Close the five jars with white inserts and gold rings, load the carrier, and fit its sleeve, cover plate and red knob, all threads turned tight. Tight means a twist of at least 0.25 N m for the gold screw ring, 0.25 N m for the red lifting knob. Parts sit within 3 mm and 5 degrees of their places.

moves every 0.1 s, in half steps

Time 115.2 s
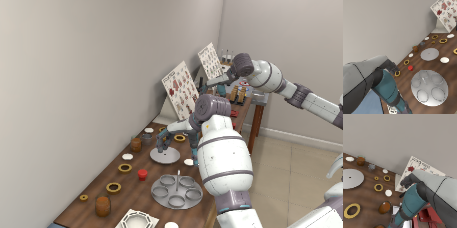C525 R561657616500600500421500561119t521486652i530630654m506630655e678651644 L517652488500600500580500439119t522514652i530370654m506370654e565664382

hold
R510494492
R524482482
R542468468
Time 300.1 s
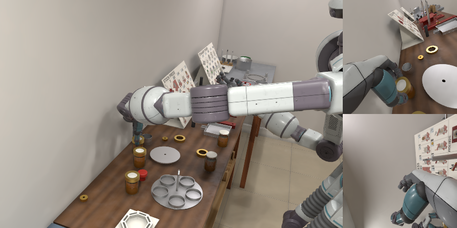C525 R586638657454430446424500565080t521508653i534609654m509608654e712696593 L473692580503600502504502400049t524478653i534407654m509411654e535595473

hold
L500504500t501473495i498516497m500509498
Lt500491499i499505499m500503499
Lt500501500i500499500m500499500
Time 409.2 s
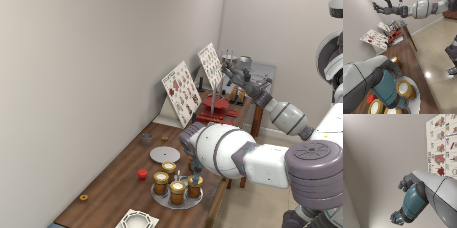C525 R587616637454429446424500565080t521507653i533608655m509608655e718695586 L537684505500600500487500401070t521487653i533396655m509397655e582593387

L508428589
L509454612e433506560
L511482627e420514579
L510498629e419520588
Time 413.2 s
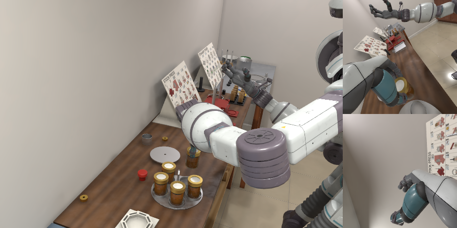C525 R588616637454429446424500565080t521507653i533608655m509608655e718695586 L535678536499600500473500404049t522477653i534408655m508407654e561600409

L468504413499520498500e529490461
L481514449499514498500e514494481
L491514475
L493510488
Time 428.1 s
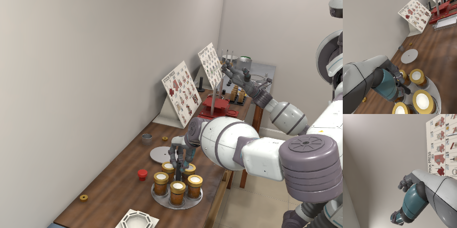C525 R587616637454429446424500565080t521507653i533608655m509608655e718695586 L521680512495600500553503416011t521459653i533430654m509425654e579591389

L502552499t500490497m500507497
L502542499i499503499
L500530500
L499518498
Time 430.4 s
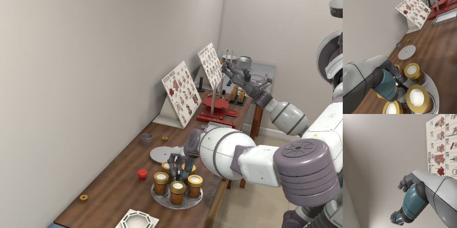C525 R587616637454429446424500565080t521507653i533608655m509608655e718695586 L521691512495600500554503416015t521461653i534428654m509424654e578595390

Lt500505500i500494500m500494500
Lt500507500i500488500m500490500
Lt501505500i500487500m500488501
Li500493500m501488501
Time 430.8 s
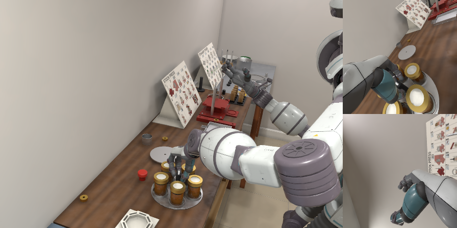C525 R588616637454429446424500565080t521507653i533608655m509608655e718695586 L521691512494600501554504416028t521467653i534418654m508419653e578595390

Li500499500m501490502
hold
L499488503
L498458501
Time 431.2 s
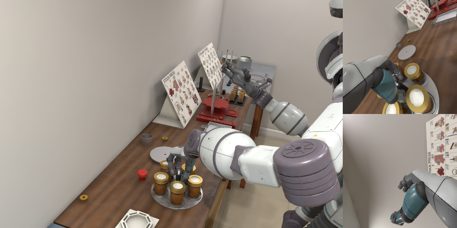C525 R587616637454429446424500565080t521507653i533608655m509608655e718695586 L521690512495600500554503416034t521467653i534416654m509410655e578595390

L498444501498500497500m500500501
L497454499500500491500m500503500
L500476500501500490500m500506499
L498492501m500506499
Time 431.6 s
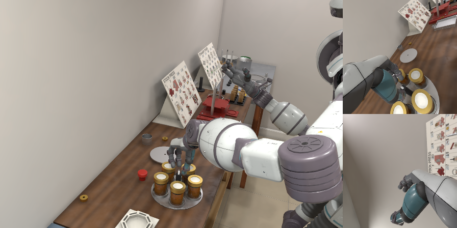C525 R588616637454429446424500565080t521507653i533608655m509608655e718695586 L521681512499600500554501416033t521467653i534416654m509412655e579592389

L498500501499500498500
Lm500502500
L500500500
Lt500502500i500496500
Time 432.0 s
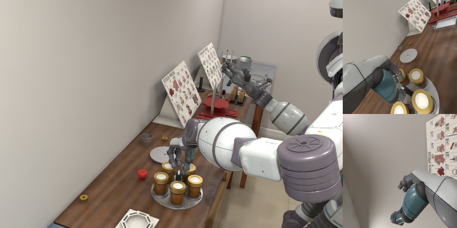C525 R587616637454429446424500565080t521507653i533608655m509608655e718695586 L521681512500600500554500416031t521467653i534416654m509416654e578592389

Lt499520503i501476500m500487501
Lt500548497i499453493m499460497
Lt500566482i498436480m498437485
Lt500556476i496447477m497444481
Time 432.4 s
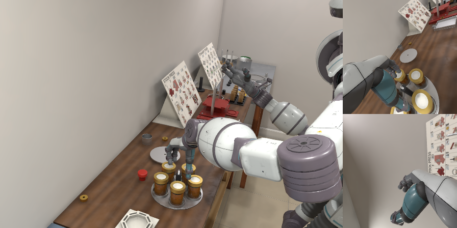C525 R587616637454429446424500565080t521507653i533608655m509608655e718695586 L521681512500600500554500416115t521511652i533371649m509379652e578592389

Lt499533480i497469482m497461480
Lt500512490m498482488
Lt501504495i499497497
hold
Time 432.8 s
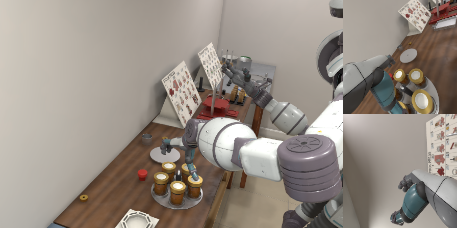C525 R587616637454429446424500565080t521507653i533608655m509608655e718695586 L521681512500600500554500416119t521543632i530340631m506340632e578592389

Lt500501498
hold
L497498515t500496503i500504504m500504504e487496509
L493496541t500493507i500507507m500507507
L483494573t500490509i500510509m500510509
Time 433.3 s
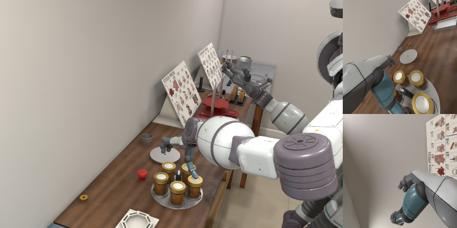C525 R588616637454429446424500565080t521507653i533608655m509608655e718695586 L520681515499600500554500416119t521541633i530343634m506343635e575592392

L478496601499500503500t500490509i500505505m500506505
L476498618t500496504i500505505m500506505
L477498623500500504500t500498502i500504504m500504503e424524594
L477502624i500504503e427522600
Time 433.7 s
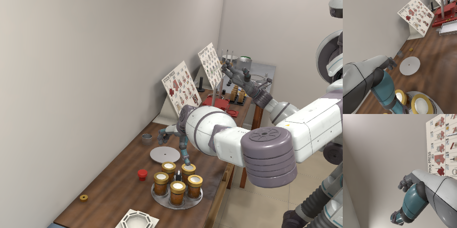C525 R587616637454429446424500565080t521507653i533608655m509608655e718695586 L516681538498600500554501416119t522533641i530351641m506351642e560597408

L475506624500500504500t500499500e435524605
L476518621i500501500e444532606
L475534617502500503500i500503501m500502501e453538606
L480562600502500503500t500499500i501500500m500500501e466548596
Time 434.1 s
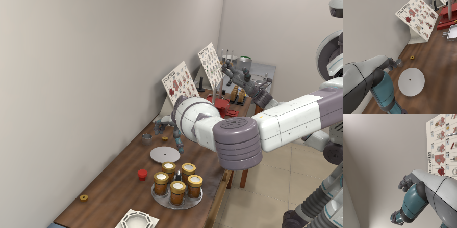C525 R587616637454429446424500565080t521507653i533608655m509608655e718695586 L510684563497600499554501416119t521532641i530354643m506353643e548603431

L485584577500500504500i500499500m500499500e481556581
L490584549e494554556
L496572521502500503500m500500499e502544529
L497546504
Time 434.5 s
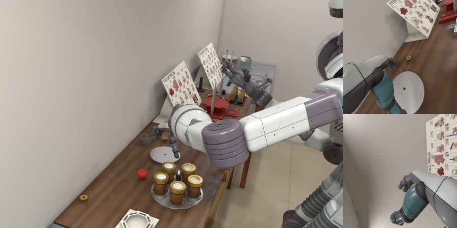C525 R587616637454429446424500565080t521507653i533608655m509608655e718695586 L508700575495600499554502416119t520531641i530353643m506352643e545613444

L499526498
L499514498
hold
L500504500
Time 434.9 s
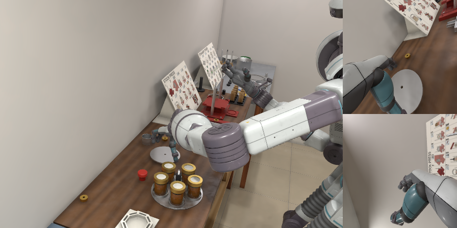C525 R587616637454429446424500565080t521507653i533608655m509608655e718695586 L508704575495600500554503416119t520531641i530353643m506353643e546616444

hold
hold
hold
hold
L501504502
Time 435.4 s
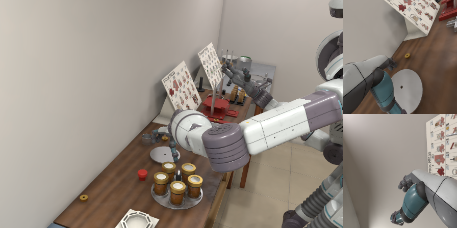C525 R587616637454429446424500565080t521507653i533608655m509608655e718695586 L508704575495600500554503416119t520531641i530353643m506353643e546616444

L503508501
L503512501
L500512500
L500512500
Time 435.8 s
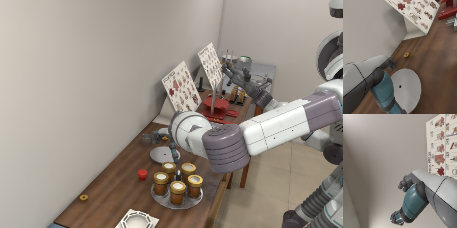C525 R587616637454429446424500565080t521507653i533608655m509608655e718695586 L508706575495600500554503416119t520531641i530353643m506353643e546617445

L500512500
L500512500
L500512500
L500510500
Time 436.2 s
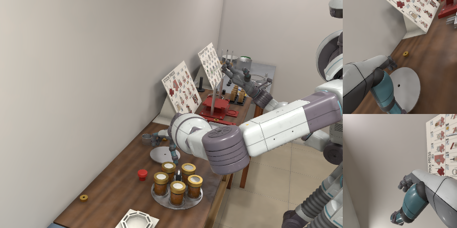C525 R587616637454429446424500565080t521507653i533608655m509608655e718695586 L508709575495600500554503416119t520531641i530353643m506353643e546618445

L500510500
L500512500
L500512500
L500512500
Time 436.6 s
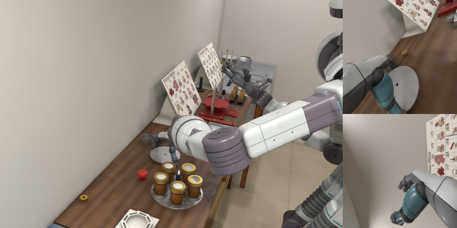C525 R587616637454429446424500565080t521507653i533608655m509608655e718695586 L508711575495600500554503416119t520531641i530353643m506353643e547620446

L500500500
hold
hold
Lt502501500
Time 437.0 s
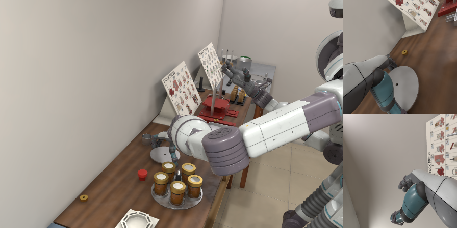C525 R587616637454429446424500565080t521507653i533608655m509608655e718695586 L508711575495600500554502416119t520531641i530353643m506353643e547620446

Lt503501500
hold
Lt501499501i500503502m500500501
L500498500t500495503i500506504m500504503
L500496500t500491505i500509506m500507506
L500494500t500488507i500511507m500510507
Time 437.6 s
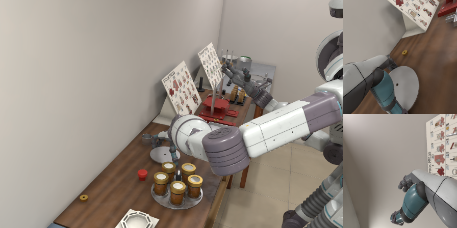C525 R587616637454429446424500565080t521507653i533608655m509608655e718695586 L508710575495600500554503416119t522529643i530358646m506356646e547619446

L498496501i500506504m500510507
L498498501t500494504i500499499m500506503
L500502500t500503497i500504501m500501500
Lt500502497i500507503m500501499
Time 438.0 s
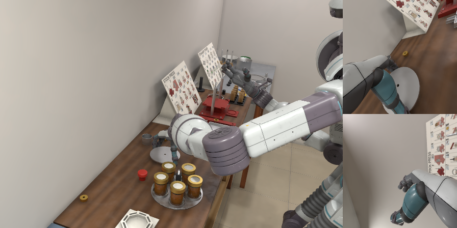C525 R588616637454429446424500565080t521507653i533608655m509608655e718695586 L508709575494600500554503416119t522524647i530361648m506362651e547619445

Lt500498498i500510504m500502499
Lt500495501i500509503m500504500
Lt500494502i500506502
Lt500494502i499507503m500504502
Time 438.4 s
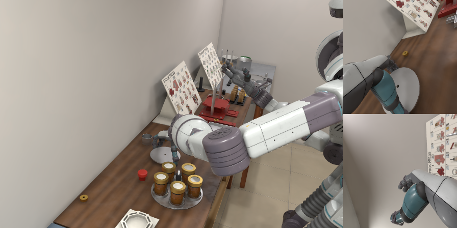C525 R587616637454429446424500565080t521507653i533608655m509608655e718695586 L508709575494600501554504416119t522524645i530365650m506364650e547619445

Li499508503
hold
L500498500
L499474498
L500440496
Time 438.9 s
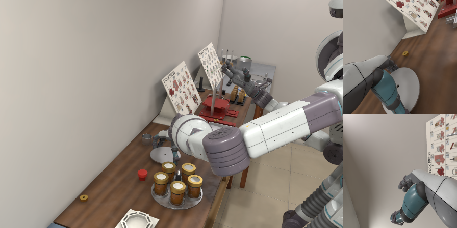C525 R587616637454429446424500565080t521507653i533608655m509608655e718695586 L508708575494600500554503416119t522523645i530365651m506365651e547619445

L503404480500506500500e491440468
L511388457499512498500e498422446
L515394428499520498500e511418421
L519414403499528498500e527424400
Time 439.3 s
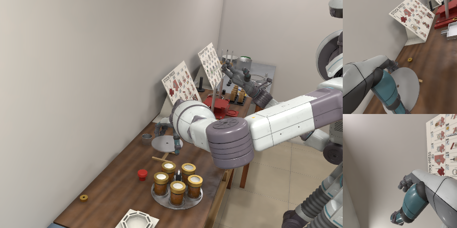C525 R587616637454429446424500565080t521507653i533608655m509608655e718695586 L509690569494600500549503413119t523523645i530365651m506365651e547605434

L523448380499534498500t498495502e542436390
L524466370501536497500e554446388
L526482365501536497500e563458394
L526492365499538498500
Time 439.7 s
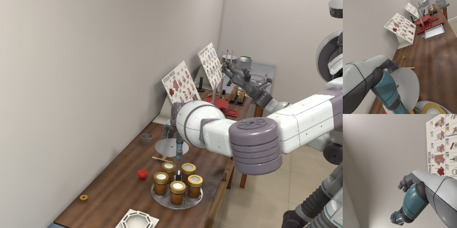C525 R587616637454429446424500565080t521507653i533608655m509608655e718695586 L514679545494600502527504404119t522523646i530365651m506365651e558594411

L524496366499538498500
L525500372500536496500
L519506403500528496500
L512512439499518498500
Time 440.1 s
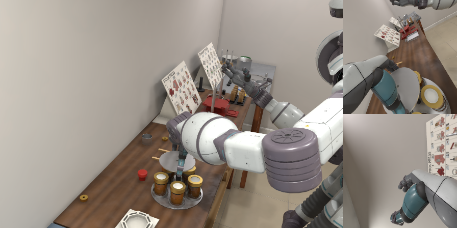C525 R588616637454429446424500565080t521507653i533608655m509608655e718695586 L520679516495600504499504400119t522523646i530365651m506365651e572592395

L505514468
L502510483499504498500
hold
hold
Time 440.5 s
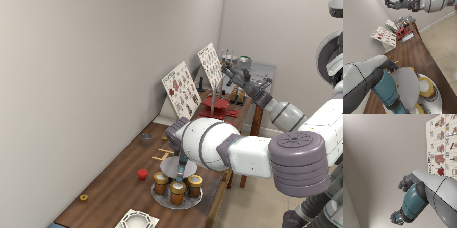C525 R587616637454429446424500565080t521507653i533608655m509608655e718695586 L521681512496600504495504400119t522523646i530365651m506365651e574592393

hold
hold
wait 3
L503506501500500504500
L508514502501500506500
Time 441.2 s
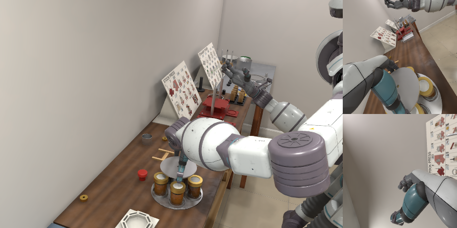C525 R587616637454429446424500565080t521507653i533608655m509608655e718695586 L521681512496600504495503400119t522523646i530365651m506365651e574592393

L508512502501500506500
hold
hold
hold
hold
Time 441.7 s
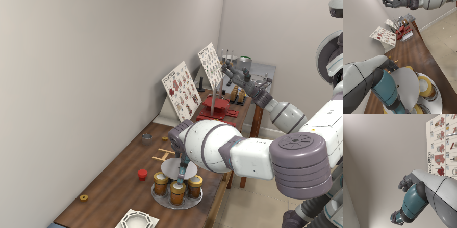C525 R587616637454429446424500565080t521507653i533608655m509608655e718695586 L521683512492600504495504400119t522523646i530365651m506365651e575593392

L500504500
L500508500e497496502
L500510500
L500508500
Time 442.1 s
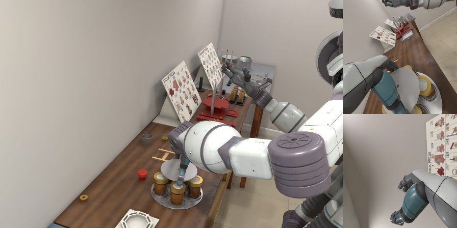C525 R587616637454429446424500565080t521507653i533608655m509608655e718695586 L521685512492600504495504400119t522523646i530365651m506365651e574592393

L500508500
L500508500
L500508500
L500510500
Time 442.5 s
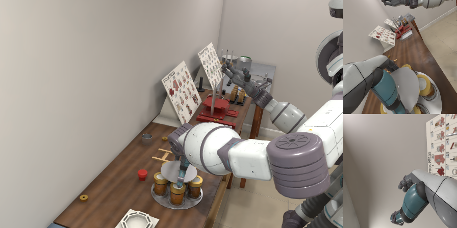C525 R587616637454429446424500565080t521507653i533608655m509608655e718695586 L521687512492600504495504400119t522523646i530365651m506365651e574593393

L500510500
L500508500
L500498500
hold
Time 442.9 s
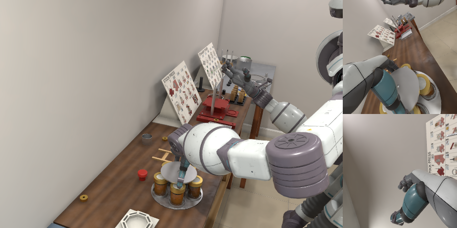C525 R587616637454429446424500565080t521507653i533608655m509608655e718695586 L521688512492600503495503400119t522523646i530365651m506365651e574593394

hold
hold
hold
hold
L502500499t500496502i500505502m501502501
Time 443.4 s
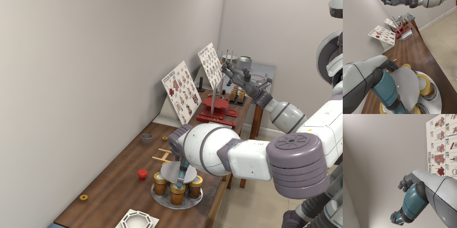C525 R587616637454429446424500565080t521507653i533608655m509608655e718695586 L521688512492600504495504400119t521523646i530365651m506365651e574593393

Lt500499500i500501500m500501500
Lt500501500i500499500m500500499
L500500500502500499500t500501499m500499499
Lt500501499i500499499
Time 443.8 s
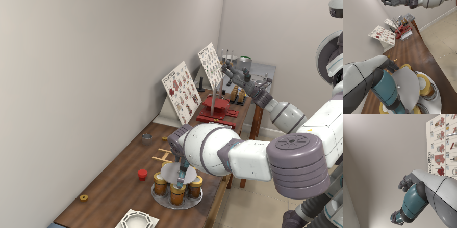C525 R587616637454429446424500565080t521507653i533608655m509608655e718695586 L522687512492600504495504400119t522524646i530363650m506364651e574593393

Lt500502499i500499499m500498499
Lt498504498i500496497m500496498
Lt500507496i500490493m500491493
Lt499507496m500491493
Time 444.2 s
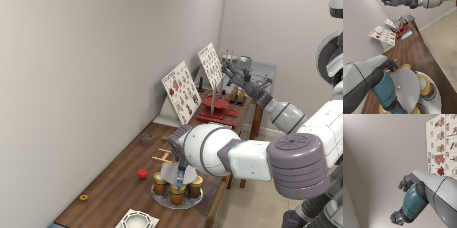C525 R587616637454429446424500565080t521507653i533608655m509608655e718695586 L522688512492600505495504400119t521528644i530359647m506360648e574594393

Lt499503498m500493495
Lt500500499
Lt501499500
L500492500
L500470500
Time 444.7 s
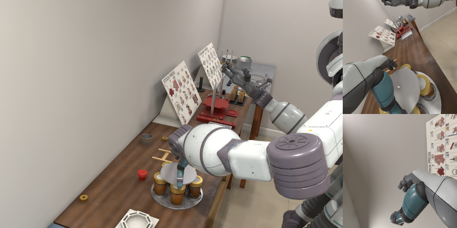C525 R587616637454429446424500565080t521507653i533608655m509608655e718695586 L522687512493600505495504400119t521531641i530353643m506353643e574593393

L498450501498500497500
L498450501494500490500
L499464503492500486500
L497484502494500490500
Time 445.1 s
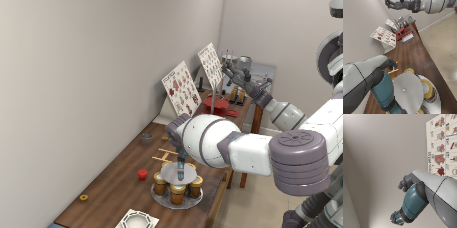C525 R588616637454429446424500565080t521507653i533608655m509608655e718695586 L522678512498600502495501400119t522531641i530353643m506353643e574591393

L498496501
hold
hold
hold
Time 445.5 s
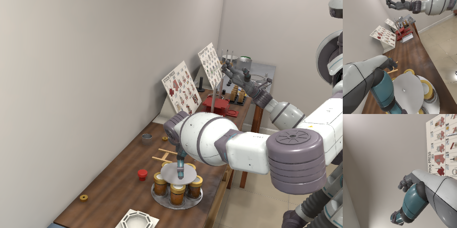C525 R587616637454429446424500565080t521507653i533608655m509608655e718695586 L522677512500600500495500400119t522531641i530353643m506353643e573591394

Lt500498502i500503502m500501501
Lt501493506i502509507m501506505
Lt500487509i503510508m502512509
Lt501485508i503515509m503515509
